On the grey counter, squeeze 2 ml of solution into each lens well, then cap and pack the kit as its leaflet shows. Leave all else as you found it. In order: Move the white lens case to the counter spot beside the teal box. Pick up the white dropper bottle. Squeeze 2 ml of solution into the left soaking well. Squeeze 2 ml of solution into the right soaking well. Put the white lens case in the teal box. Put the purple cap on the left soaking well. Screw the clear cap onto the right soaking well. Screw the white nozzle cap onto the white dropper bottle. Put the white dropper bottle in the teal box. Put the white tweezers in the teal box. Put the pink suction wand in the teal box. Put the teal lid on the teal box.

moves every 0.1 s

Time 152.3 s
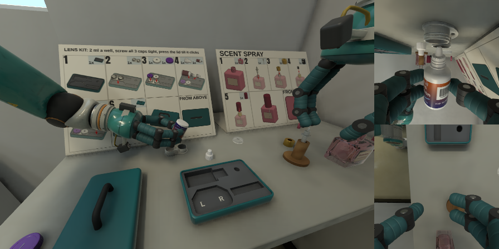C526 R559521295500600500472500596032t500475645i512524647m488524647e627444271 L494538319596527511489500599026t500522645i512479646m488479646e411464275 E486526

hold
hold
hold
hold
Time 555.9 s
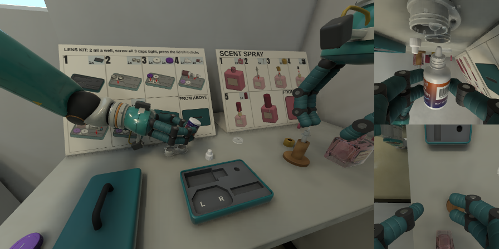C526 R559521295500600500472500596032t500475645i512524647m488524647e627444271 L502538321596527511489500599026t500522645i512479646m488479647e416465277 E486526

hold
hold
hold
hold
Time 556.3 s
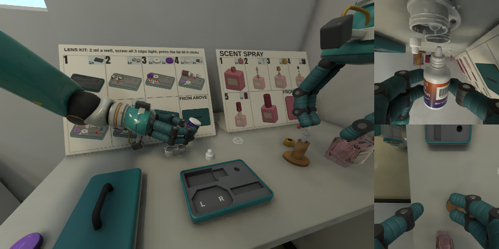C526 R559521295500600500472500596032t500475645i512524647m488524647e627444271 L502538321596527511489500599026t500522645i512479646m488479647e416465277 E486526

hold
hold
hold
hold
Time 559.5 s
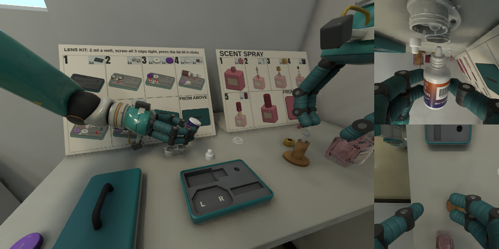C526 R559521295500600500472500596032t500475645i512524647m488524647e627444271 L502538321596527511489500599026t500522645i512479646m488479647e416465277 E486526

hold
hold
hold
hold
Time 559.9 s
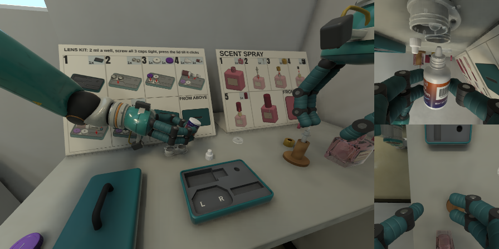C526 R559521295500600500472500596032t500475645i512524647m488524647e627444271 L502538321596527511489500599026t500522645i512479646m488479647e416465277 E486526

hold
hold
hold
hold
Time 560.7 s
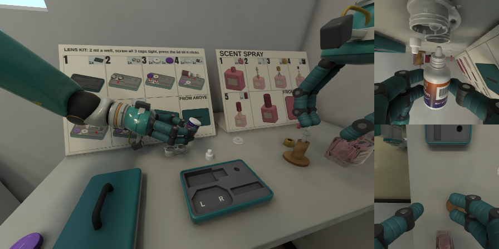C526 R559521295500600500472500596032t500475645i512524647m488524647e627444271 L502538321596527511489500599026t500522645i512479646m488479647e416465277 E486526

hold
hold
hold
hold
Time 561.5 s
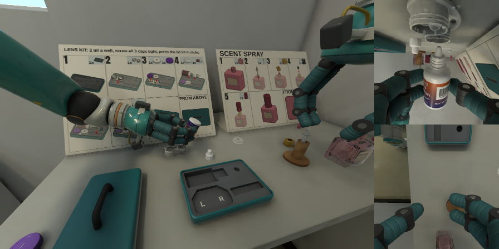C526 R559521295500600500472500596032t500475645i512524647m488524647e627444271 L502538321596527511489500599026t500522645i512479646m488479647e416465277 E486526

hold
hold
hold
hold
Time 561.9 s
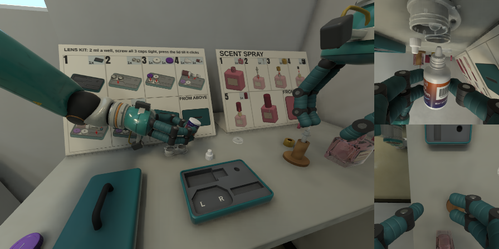C526 R559521295500600500472500596032t500475645i512524647m488524647e627444271 L502538321596527511489500599026t500522645i512479646m488479647e416465277 E486526

hold
hold
hold
hold
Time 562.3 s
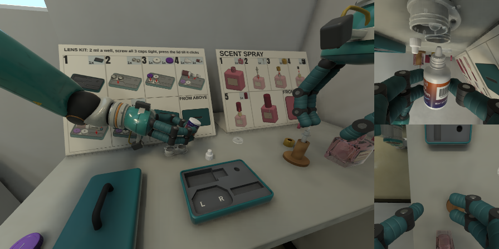C526 R559521295500600500472500596032t500475645i512524647m488524647e627444271 L502538321596527511489500599026t500522645i512479646m488479647e416465277 E486526

hold
hold
hold
hold
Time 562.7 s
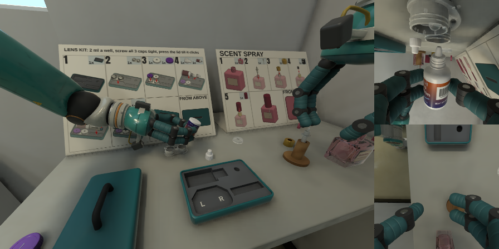C526 R559521295500600500472500596032t500475645i512524647m488524647e627444271 L502538321596527511489500599026t500522645i512479646m488479647e416465277 E486526

hold
hold
hold
hold
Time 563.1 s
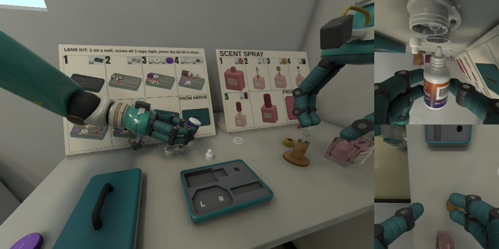C526 R559521295500600500472500596032t500475645i512524647m488524647e627444271 L502538321596527511489500599026t500522645i512479646m488479647e416465277 E486526

hold
hold
hold
hold
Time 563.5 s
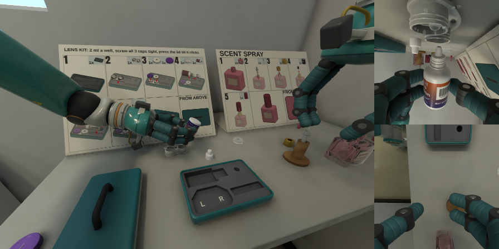C526 R559521295500600500472500596032t500475645i512524647m488524647e627444271 L502538321596527511489500599026t500522645i512479646m488479647e416465277 E486526

hold
hold
hold
hold
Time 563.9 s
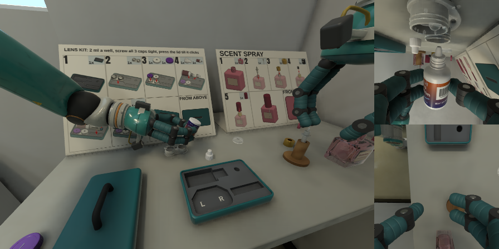C526 R559521295500600500472500596032t500475645i512524647m488524647e627444271 L502538321596527511489500599026t500522645i512479646m488479647e416465277 E486526

hold
hold
hold
hold
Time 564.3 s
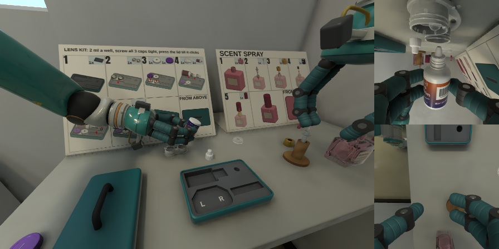C526 R559521295500600500472500596032t500475645i512524647m488524647e627444271 L502538321596527511489500599026t500522645i512479646m488479647e416465277 E486526

hold
hold
hold
hold
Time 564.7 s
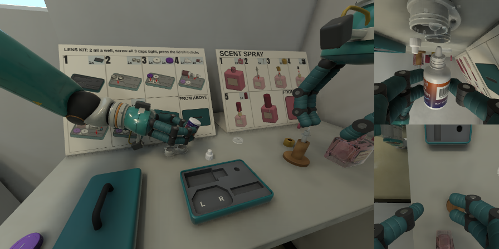C526 R559521295500600500472500596032t500475645i512524647m488524647e627444271 L502538321596527511489500599026t500522645i512479646m488479647e416465277 E486526

hold
hold
hold
hold
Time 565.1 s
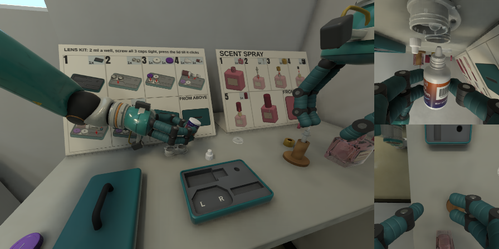C526 R559521295500600500472500596032t500475645i512524647m488524647e627444271 L502538321596527511489500599026t500522645i512479646m488479647e416465277 E486526

hold
hold
hold
hold
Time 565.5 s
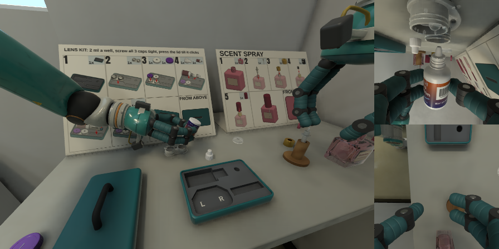C526 R559521295500600500472500596032t500475645i512524647m488524647e627444271 L502538321596527511489500599026t500522645i512479646m488479647e416465277 E486526

hold
hold
hold
hold
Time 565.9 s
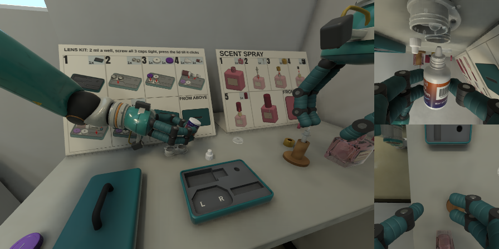C526 R559521295500600500472500596032t500475645i512524647m488524647e627444271 L502538321596527511489500599026t500522645i512479646m488479647e416465277 E486526

hold
hold
hold
hold
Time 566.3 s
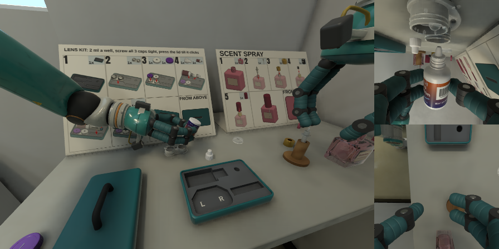C526 R559521295500600500472500596032t500475645i512524647m488524647e627444271 L502538321596527511489500599026t500522645i512479646m488479647e416465277 E486526

hold
hold
hold
hold
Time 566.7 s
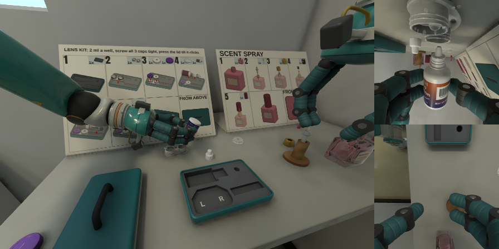C526 R559521295500600500472500596032t500475645i512524647m488524647e627444271 L502538321596527511489500599026t500522645i512479646m488479647e416465277 E486526

hold
hold
hold
hold
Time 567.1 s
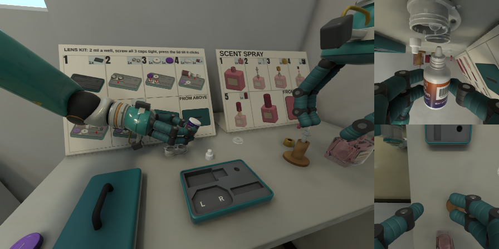C526 R559521295500600500472500596032t500475645i512524647m488524647e627444271 L502538321596527511489500599026t500522645i512479646m488479647e416465277 E486526

hold
hold
hold
hold
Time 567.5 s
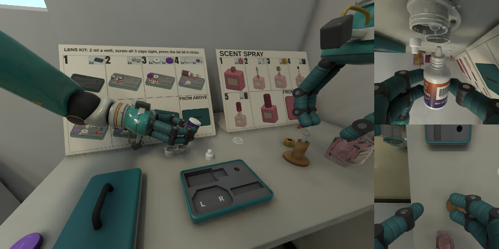C526 R559521295500600500472500596032t500475645i512524647m488524647e627444271 L502538321596527511489500599026t500522645i512479646m488479647e416465277 E486526

hold
hold
hold
hold
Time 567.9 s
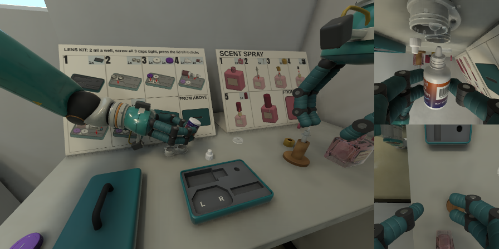C526 R559521295500600500472500596032t500475645i512524647m488524647e627444271 L502538321596527511489500599026t500522645i512479646m488479647e416465277 E486526

hold
hold
hold
hold
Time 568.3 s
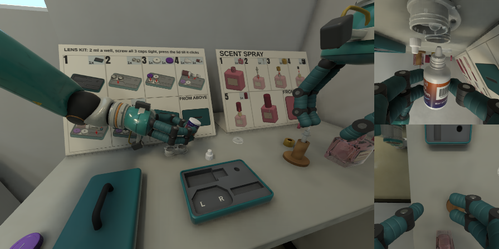C526 R559521295500600500472500596032t500475645i512524647m488524647e627444271 L502538321596527511489500599026t500522645i512479646m488479647e416465277 E486526

hold
hold
hold
hold
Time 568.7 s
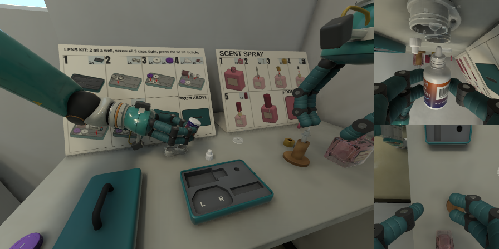C526 R559521295500600500472500596032t500475645i512524647m488524647e627444271 L502538321596527511489500599026t500522645i512479646m488479647e416465277 E486526

hold
hold
hold
hold
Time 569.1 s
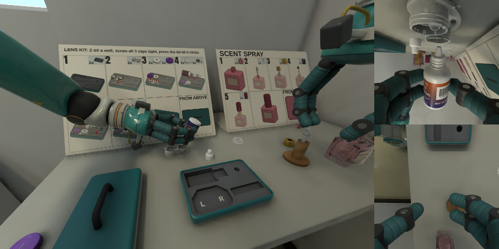C526 R559521295500600500472500596032t500475645i512524647m488524647e627444271 L502538321596527511489500599026t500522645i512479646m488479647e416465277 E486526

hold
hold
hold
hold
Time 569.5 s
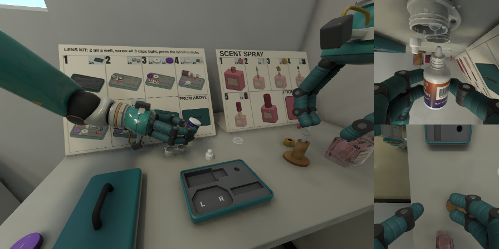C526 R559521295500600500472500596032t500475645i512524647m488524647e627444271 L502538321596527511489500599026t500522645i512479646m488479647e416465277 E486526

hold
hold
hold
hold
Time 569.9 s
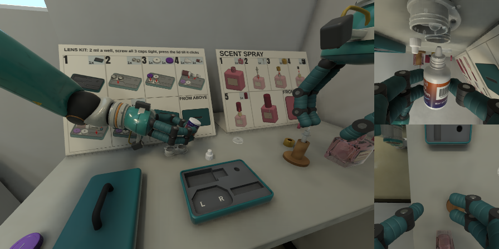C526 R559521295500600500472500596032t500475645i512524647m488524647e627444271 L502538321596527511489500599026t500522645i512479646m488479647e416465277 E486526

hold
hold
hold
hold
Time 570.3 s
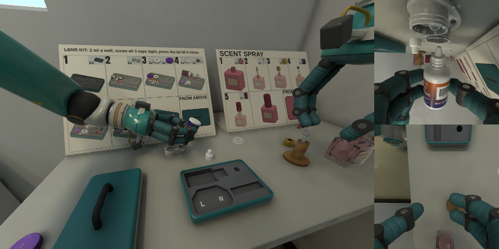C526 R559521295500600500472500596032t500475645i512524647m488524647e627444271 L502538321596527511489500599026t500522645i512479646m488479647e416465277 E486526

hold
hold
hold
hold
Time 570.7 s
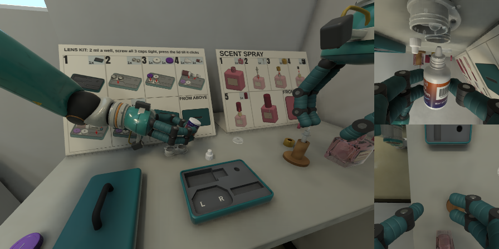C526 R559521295500600500472500596032t500475645i512524647m488524647e627444271 L502538321596527511489500599026t500522645i512479646m488479647e416465277 E486526

hold
hold
hold
hold
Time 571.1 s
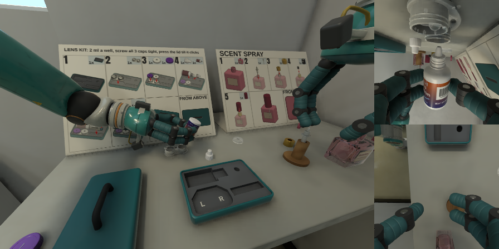C526 R559521295500600500472500596032t500475645i512524647m488524647e627444271 L502538321596527511489500599026t500522645i512479646m488479647e416465277 E486526

hold
hold
hold
hold
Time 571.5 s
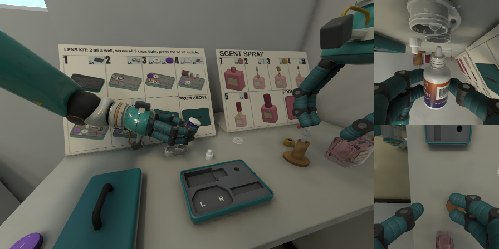C526 R559521295500600500472500596032t500475645i512524647m488524647e627444271 L502538321596527511489500599026t500522645i512479646m488479647e416465277 E486526

hold
hold
hold
hold
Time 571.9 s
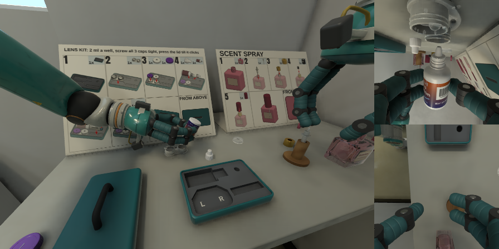C526 R559521295500600500472500596032t500475645i512524647m488524647e627444271 L502538321596527511489500599026t500522645i512479646m488479647e416465277 E486526

hold
hold
hold
hold
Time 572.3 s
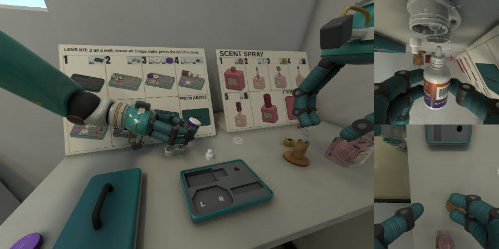C526 R559521295500600500472500596032t500475645i512524647m488524647e627444271 L502538321596527511489500599026t500522645i512479646m488479647e416465277 E486526

hold
hold
hold
hold
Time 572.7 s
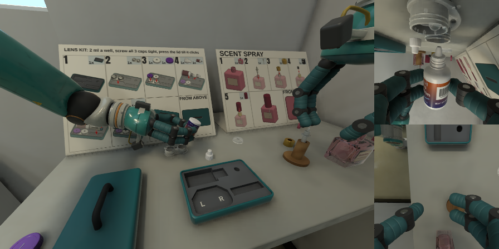C526 R559521295500600500472500596032t500475645i512524647m488524647e627444271 L502538321596527511489500599026t500522645i512479646m488479647e416465277 E486526

hold
hold
hold
hold
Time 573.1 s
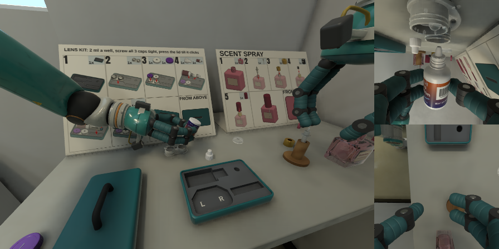C526 R559521295500600500472500596032t500475645i512524647m488524647e627444271 L502538321596527511489500599026t500522645i512479646m488479647e416465277 E486526

hold
hold
hold
Lm500511496
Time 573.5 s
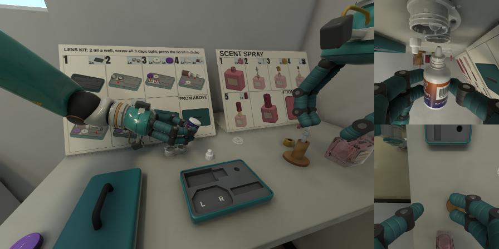C526 R559521295500600500472500596032t500475645i512524647m488524647e627444271 L502538321596527511489500599026t500522645i512479646m488479647e416465277 E486526

hold
hold
hold
hold
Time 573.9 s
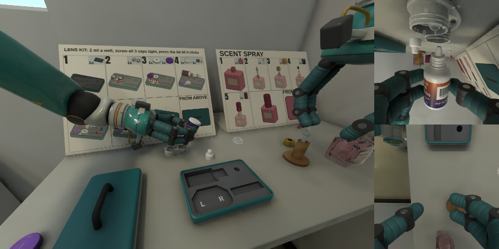C526 R559521295500600500472500596032t500475645i512524647m488524647e627444271 L502538321596527511489500599026t500522645i512479646m488479646e416465277 E486526

hold
hold
hold
hold
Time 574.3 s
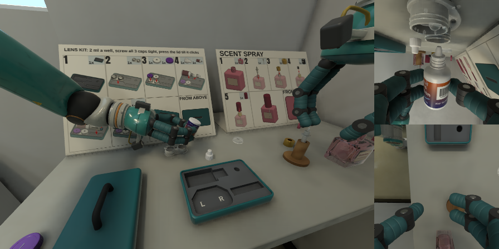C526 R559521295500600500472500596032t500475645i512524647m488524647e627444271 L502538321596527511489500599026t500522645i512479646m488479646e416465277 E486526

hold
hold
hold
hold
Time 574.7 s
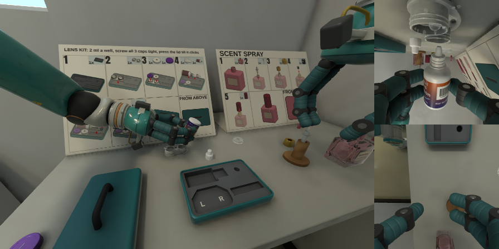C526 R559521295500600500472500596032t500475645i512524647m488524647e627444271 L502538321596527511489500599026t500522645i512479646m488479646e416465277 E486526

hold
hold
hold
hold
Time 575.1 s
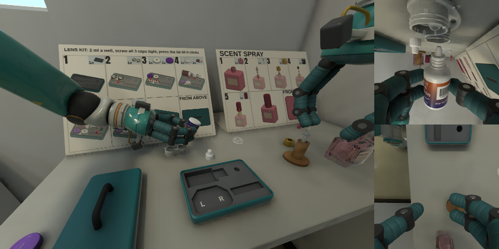C526 R559521295500600500472500596032t500475645i512524647m488524647e627444271 L502538321596527511489500599026t500522645i512479646m488479646e416465277 E486526

hold
hold
hold
hold
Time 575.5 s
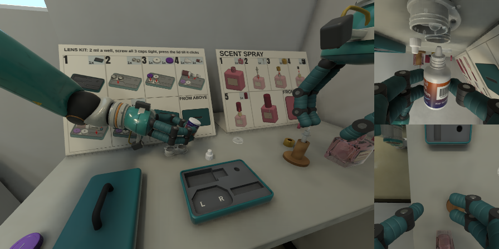C526 R559521295500600500472500596032t500475645i512524647m488524647e627444271 L502538321596527511489500599026t500522645i512479646m488479646e416465277 E486526

hold
hold
hold
hold
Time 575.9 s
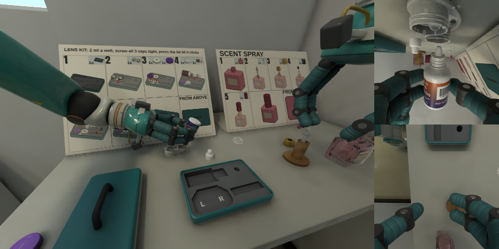C526 R559521295500600500472500596032t500475645i512524647m488524647e627444271 L502538321596527511489500599026t500522645i512479646m488479646e416465277 E486526

hold
hold
hold
hold
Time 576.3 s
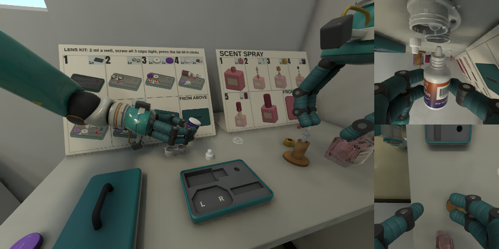C526 R559521295500600500472500596032t500475645i512524647m488524647e627444271 L502538321596527511489500599026t500522645i512479646m488479646e416465277 E486526

hold
hold
hold
hold
